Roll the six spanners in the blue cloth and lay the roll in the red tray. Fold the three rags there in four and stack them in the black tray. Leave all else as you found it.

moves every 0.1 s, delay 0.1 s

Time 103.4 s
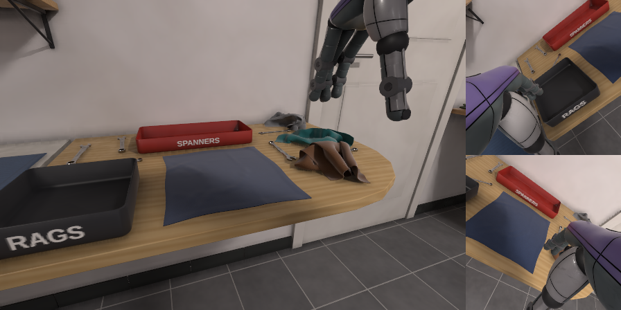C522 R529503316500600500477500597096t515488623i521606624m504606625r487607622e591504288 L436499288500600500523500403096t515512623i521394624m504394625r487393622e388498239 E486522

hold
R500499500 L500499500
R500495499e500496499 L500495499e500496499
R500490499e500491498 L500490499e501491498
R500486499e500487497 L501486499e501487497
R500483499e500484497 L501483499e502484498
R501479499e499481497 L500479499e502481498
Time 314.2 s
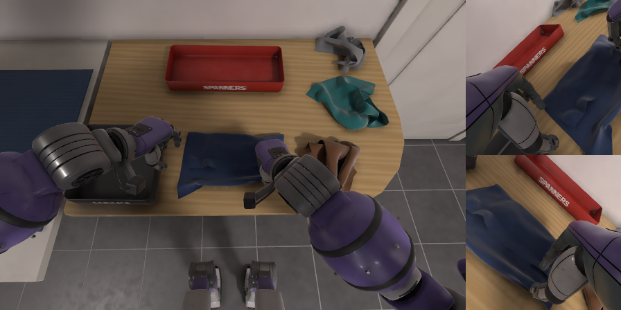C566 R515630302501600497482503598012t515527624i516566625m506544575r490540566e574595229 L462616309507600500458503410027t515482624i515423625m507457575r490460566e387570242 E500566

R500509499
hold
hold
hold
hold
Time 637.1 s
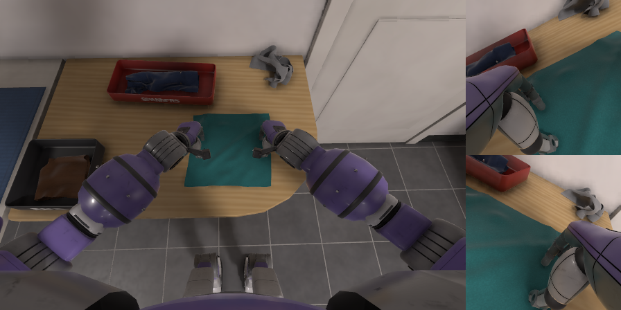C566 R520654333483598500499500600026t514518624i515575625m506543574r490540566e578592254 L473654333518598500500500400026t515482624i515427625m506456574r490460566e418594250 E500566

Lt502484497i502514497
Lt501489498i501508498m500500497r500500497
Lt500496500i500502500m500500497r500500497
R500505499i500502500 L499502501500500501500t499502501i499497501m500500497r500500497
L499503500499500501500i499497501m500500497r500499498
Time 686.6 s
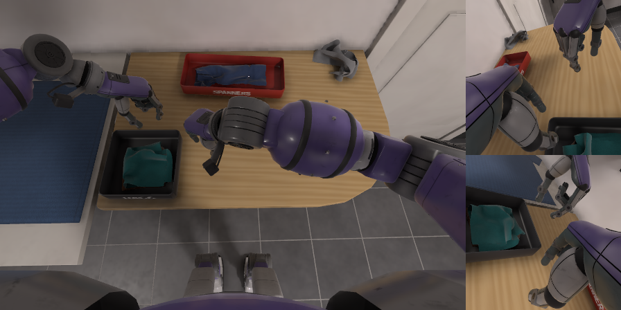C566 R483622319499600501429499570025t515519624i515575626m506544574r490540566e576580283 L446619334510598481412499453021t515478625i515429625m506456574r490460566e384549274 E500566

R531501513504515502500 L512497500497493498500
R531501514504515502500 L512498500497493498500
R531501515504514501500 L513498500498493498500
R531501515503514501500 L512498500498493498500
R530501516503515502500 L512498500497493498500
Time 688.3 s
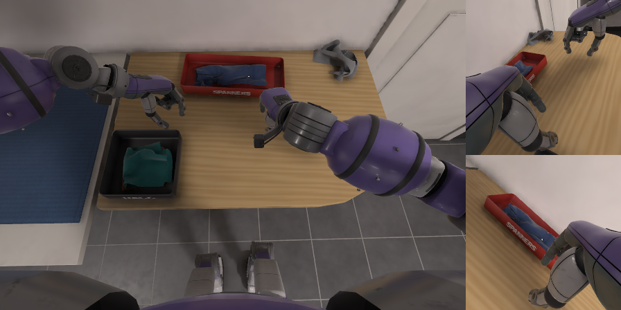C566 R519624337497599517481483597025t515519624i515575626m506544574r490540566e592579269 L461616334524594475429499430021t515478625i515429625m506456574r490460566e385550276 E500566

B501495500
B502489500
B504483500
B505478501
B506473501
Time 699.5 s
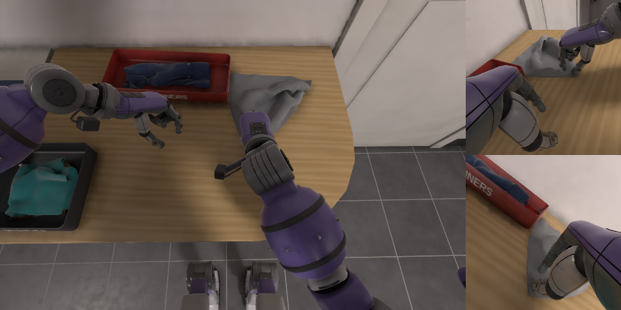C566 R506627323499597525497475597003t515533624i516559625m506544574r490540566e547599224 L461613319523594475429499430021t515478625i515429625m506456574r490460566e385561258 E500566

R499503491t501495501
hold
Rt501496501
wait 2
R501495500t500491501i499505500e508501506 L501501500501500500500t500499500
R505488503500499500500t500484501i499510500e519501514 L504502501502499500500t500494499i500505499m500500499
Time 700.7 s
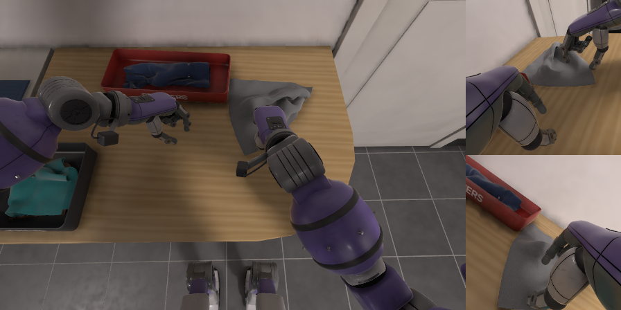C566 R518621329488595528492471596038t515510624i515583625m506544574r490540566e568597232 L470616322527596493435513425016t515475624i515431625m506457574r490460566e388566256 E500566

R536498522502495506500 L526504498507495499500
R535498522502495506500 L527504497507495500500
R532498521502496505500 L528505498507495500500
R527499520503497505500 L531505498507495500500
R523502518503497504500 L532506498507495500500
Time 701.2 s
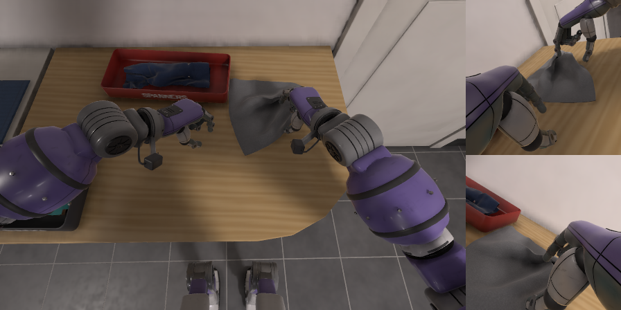C566 R534619340478593529487468594039t515509624i515584625m506544574r490540566e586589239 L483618321528596506442522422017t515476624i515431625m506457574r490460566e399580252 E500566

R519505516502498503500 L535507499508495500500
R516508516501499503500 L537508499508495500500
R511509517502500503500 L538509500507495500500
R506509518 L536511500506495500500
R496507516501499501500 L528512500504497500500
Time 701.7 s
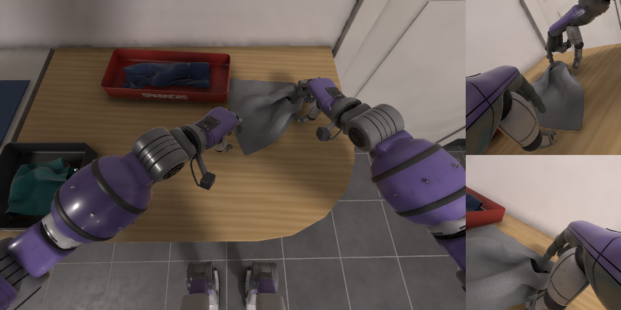C566 R542623349472590532487463592039t515509624i515584625m506544574r490540566e591585245 L502621322527594521449532420017t515476624i515431625m506457574r490460566e420594246 E500566

R489505513 L519511500
R490502508 L509507500
L503503500
hold
hold
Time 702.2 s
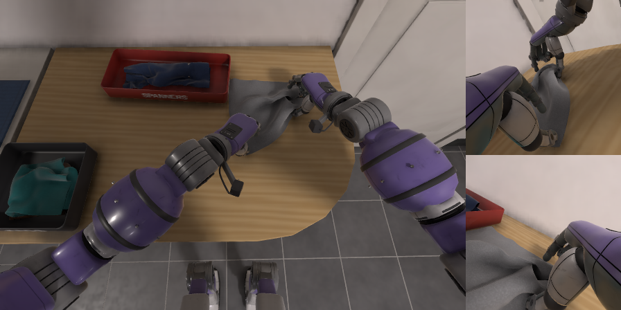C566 R539624354471590532486463592039t515509624i515584625m506544574r490540566e588586248 L509625322527593523450534420017t515476624i515431625m506457574r490460566e425596244 E500566

hold
R500501500 L499501500
R500503500 L500503500
R500505500 L500505500
R500504500 L500504500
R500504500 L500503500
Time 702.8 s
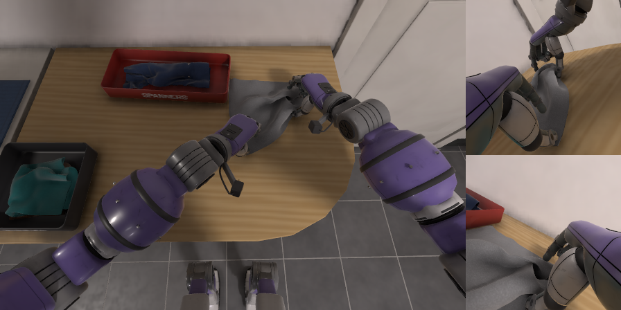C566 R539625354471590532487463592039t515510624i515584625m506544574r490540566e588586248 L509626322527593524450535420017t515475624i515431625m506457574r490460566e425596244 E500566

R500504500 L500503501
L500503501
R500503500t500498500 Lt499502501
hold
Lt499503501
hold
R500503500t499497501 Lt499504501
R501503499
R502503497 L500502500
R504503495t499496500 Lt499505501
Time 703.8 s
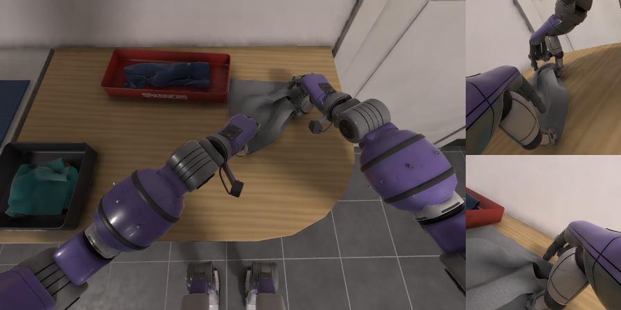C566 R539625353471590532486463592037t516512625i515584625m506544574r490540566e588586248 L509626322527593523450534420015t515474624i515431625m506457574r490460566e425596244 E500566

R506502493t498494500
R507502490 L499502500
R507503488t498494499 L498502499
R507503484t498494499 L497502498t499506500
R506503481t498494499 L496502497
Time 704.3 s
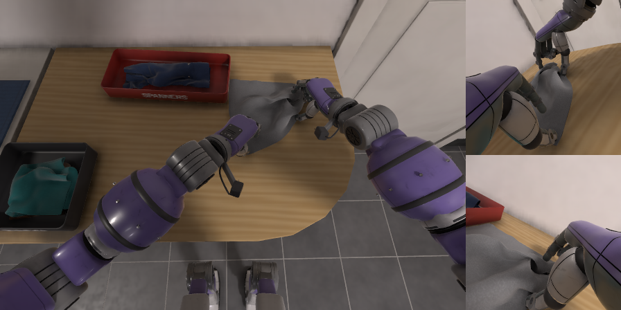C566 R542625349471590532487463592038t515511625i515584625m506544574r490540566e591585243 L509626321527593524450534420016t515474625i515431625m506457574r490460566e425596244 E500566

R504503478t498494499 L495502495
R503503475 L493502493
R502503473t499494500 L492502492t499505501
R500503472 L492502492
R498503470 L491502491
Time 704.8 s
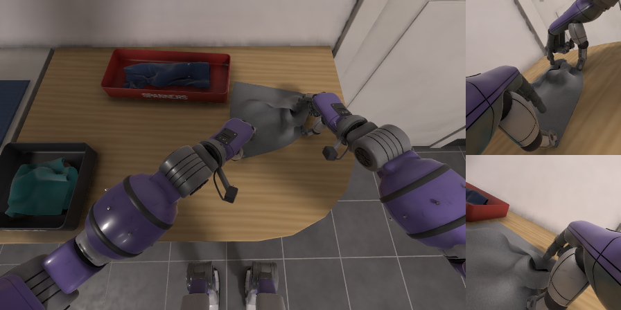C566 R543625337471590532487463592039t514510624i515584625m506544574r490540566e594583231 L506626318527593524450535420017t515476624i515431625m506457574r490460566e422595241 E500566

R496503468 L490502490
R494503468 L490502489
R493503467t500494500 L490502489
R492503467 L489502489
R491503468 L489502489
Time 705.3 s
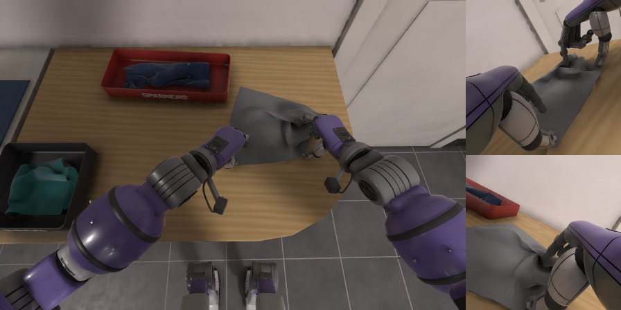C566 R541625320471590532486463592039t514509624i515584625m506544574r490540566e592582215 L501626313527593524450535420017t515476624i515431625m506457574r490460566e416593235 E500566

R489503469 L489502489
R488503471 L489502489
R488503473 L489502489t500505501
R489503476t500494501 L490502490
R489503478 L491502490
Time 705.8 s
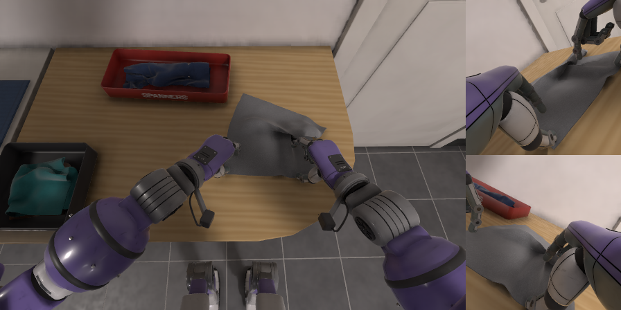C566 R535625305471590532487463592039t514509624i515584625m506544574r490540566e585580201 L495626307527593524450535420018t515476625i515431625m506457574r490460566e411590230 E500566

R490503481t501494500 L492502491
R491503485 L492502492
R492503489 L492502493
R493502492 L494502494
R495502494 L495502495
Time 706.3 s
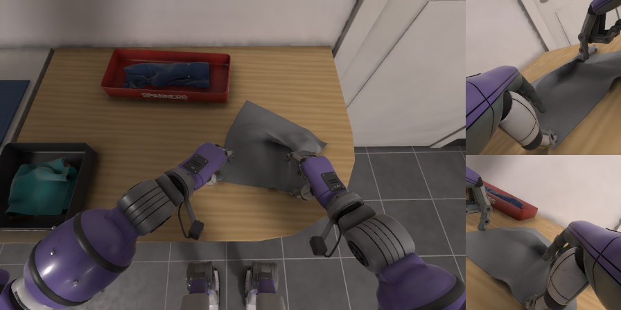C566 R531625298471590532486463592040t515509625i515584625m506544574r490540566e581578194 L491626304527593524450535420017t515476625i515431625m506457574r490460566e407588226 E500566

R496503496 L497502496
L498502498
L499502499t499504500
Rt500496500
hold
hold
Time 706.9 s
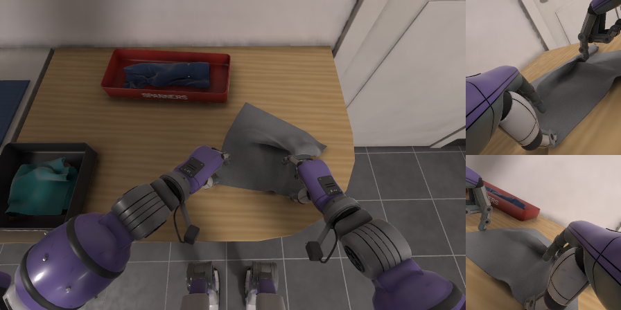C566 R529625297471590532486463592041t515508624i515584625m506544574r490540566e580578193 L490626302527593524450534420017t515476624i515431625m506457574r490460566e406587225 E500566

R501495500t500501500i500496500 L501496500
R504488502t500508500i500495500 L503491499
R512485509501497498500t500511500i500495500 L510490498500502500500t500501500
R519486515501494496500t500509500i500495500 L517492497500504500500t500497500
R525489522501492496500t500503500i500495500 L524494496500505500500
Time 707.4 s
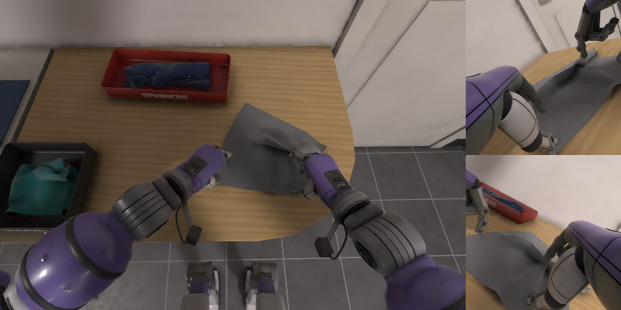C566 R535619301473591531480463591027t515518625i515577625m506544574r490540566e588576198 L495623301528593523447534422019t515478625i515431625m506457574r490460566e408588226 E500566

R526492526501492496500t500498500i500499500 L528496495500505500500
R523495527502493496500t500504499i500495499m500500499r500500499 L530498494500506500500
R519498526502494496500t500502500i500498500m500499500r500500501 L532499494500506500500
R516500525501495497500t500504500i500495500r500500499 L535500495500506500500
R514500525501495497500t500499500i500501500m500500501r500500501 L537501495500507499500
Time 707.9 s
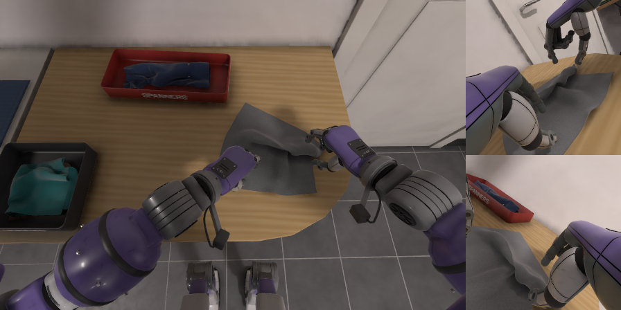C566 R545617314475592530468463587023t515520624i515573625m506543574r490540566e606568217 L510622299529594520440534427018t515476625i515431625m506457574r490460566e419594231 E500566

R512501523501496497500t500499500i500501500 L537501495499507499500
R509502521502496497500t500499500 L536501496500506500500
R507505519501496497500 L533503496500505500500
R505509516501497498500 L527506496500504500500
R503515511r500500499 L520508498500503500500
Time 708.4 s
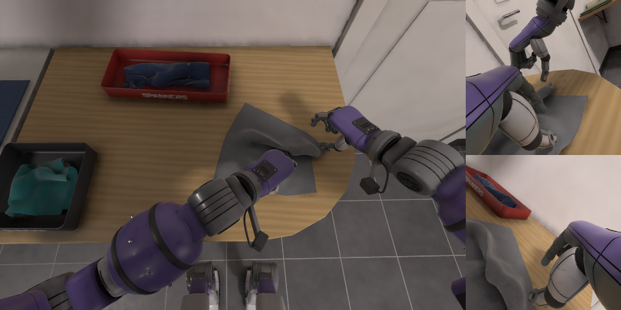C566 R550619324478593530460463584024t515519624i515574625m506543575r490540567e611564230 L528623296531594517433534434018t515476625i515431625m506457574r490460566e432599236 E500566

R501518506 L512508498
R500512503 L506506498
hold
R500500500
hold
R500501500
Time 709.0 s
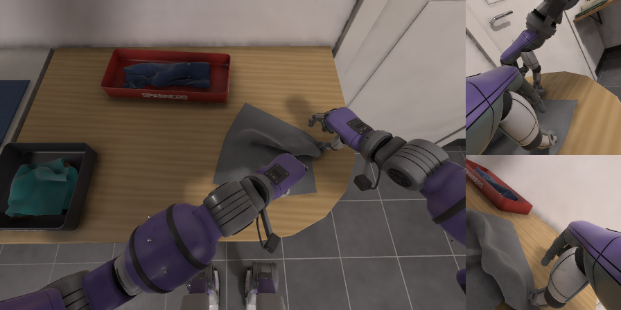C566 R551624326477592531460462583024t515519624i515574625m506543575r490540566e610566232 L532626296531594516432534435018t515476625i515431625m506457574r490460566e435599236 E500566

R500504500 L500502501
R500507500 L500503500
R500506500 L500503500
R500504500 L500503500
Lt501500500
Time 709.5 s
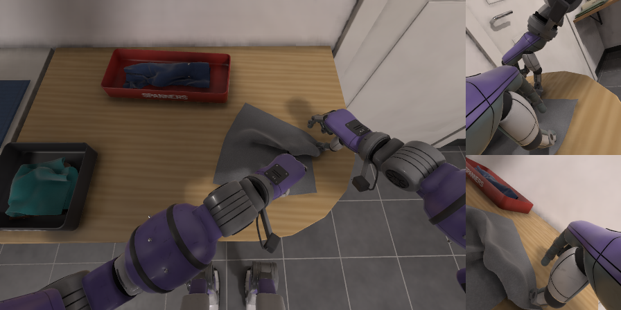C566 R551626326477592531460462583022t515521624i515574625m506543575r490540566e609567232 L532627296532593516432534435016t515474624i515431625m506457574r490460566e435599236 E500566

Lt501501500
Rt500497500
Rt500497501
Lt501502500
Rt500496501 Lt501503500
R500503500
R502503503 Lt500503501
R504503507
R507502511t499496500 Lt500503501
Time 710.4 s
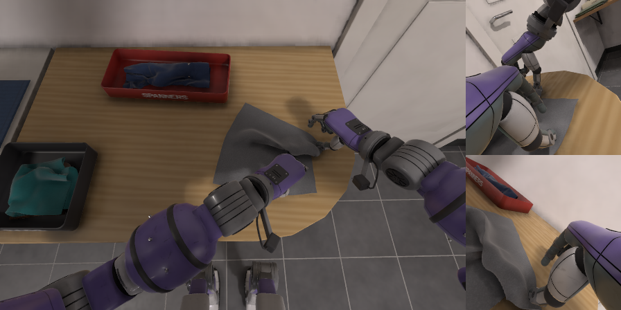C566 R552626328477592531460462583023t517520624i515574625m506543575r490540566e610566234 L532627296532593516432534435016t515475624i515431625m506457574r490460566e435599236 E500566

R508502513t498496500
R508502514t497496500 Lt500504501
R506503515
R504503516
R504502516t497497500
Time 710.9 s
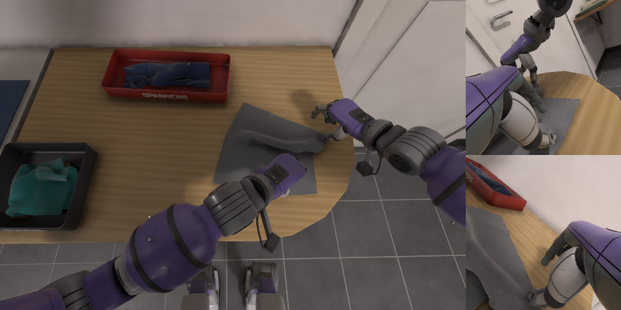C566 R554626336477592531460462583025t516519624i515574625m506543575r490540566e611564241 L532626296532593516432534435016t515475624i515431625m506457574r490460566e435599236 E500566

R503502516 Lt500504501
R502502516t497497501
R502503516t498498501 Lt500505501
R501503516
R499503516 L500502500
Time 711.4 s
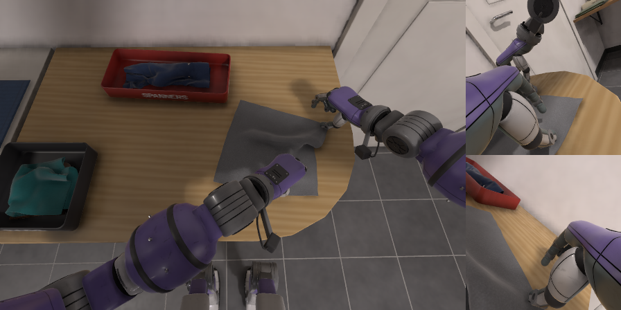C566 R555626344477592531460462583025t514518625i515574625m506543575r490540566e610563249 L532626296532593517432534435017t515475625i515431625m506457574r490460566e435599236 E500566

R498503516t499498500
R497503513t499499500
R497502509
R498502505
hold
